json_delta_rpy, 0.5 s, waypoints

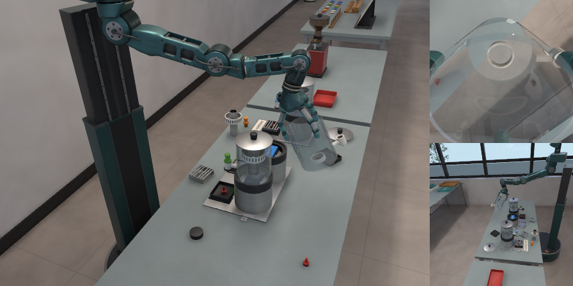R 610 335 343, 38 21 -90, 73 54 43, 123, tips 0 -71 153, 61 35 153, -59 34 153. Base. Camera 1214 -638 1008, -63 57 -54, 69 72 -5

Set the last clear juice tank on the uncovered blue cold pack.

{"arm": {"position": {"x": 1.6, "y": -1.8, "z": 1.4}, "rotation": {"roll": 0.2, "pitch": -0.2, "yaw": -0.1}, "grip": 0.74, "thumb": {"thumb_x": 0.0, "thumb_y": 30.4, "thumb_z": 0.2}, "index": {"index_x": -38.0, "index_y": -25.0, "index_z": -4.0}, "middle": {"middle_x": 39.0, "middle_y": -25.0, "middle_z": -5.0}}, "base": {"forward": -99.3, "left": -6.9, "turn_left": 8.3}}
